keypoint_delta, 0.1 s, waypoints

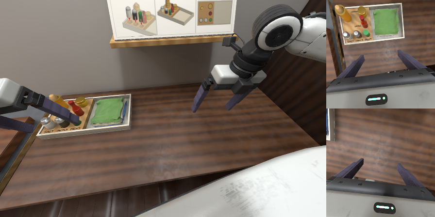R 180 322 290, -11 99 12, 98 9 15, 128. L -333 294 198, 6 96 27, 98 -11 15, 128. Base. Head -19 49. Camera 1305, 0 75 66, 100 0 0

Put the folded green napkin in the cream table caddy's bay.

done
